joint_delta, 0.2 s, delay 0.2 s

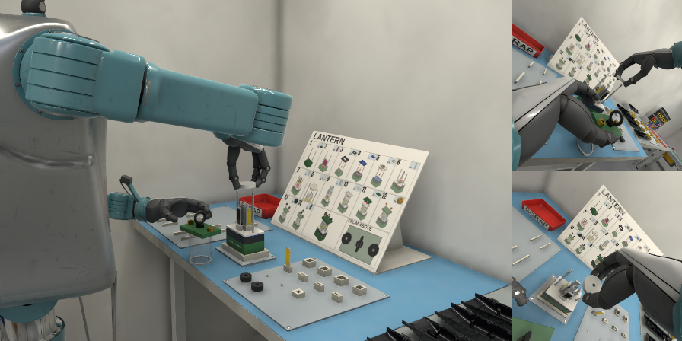R joints 83 3 -87 90 40 -90 86, 501 65 182, 0 0 -100, 100 0 0, 34, tips 15 21 125, 24 70 125, 7 71 125. L joints -9 27 -7 97 124 -42 -16, 392 148 95, 3 -100 -4, -100 -3 0, 72, tips 15 -3 124, 23 -90 125, 7 -90 125. Torso joints 342. Base. Camera -88 -911 455, 52 83 -21, 85 -53 1

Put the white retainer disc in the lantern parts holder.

R487676491677494506508485t501512498i499493498m499494499 L615533450450458509569501t500500500i500501500m500501500
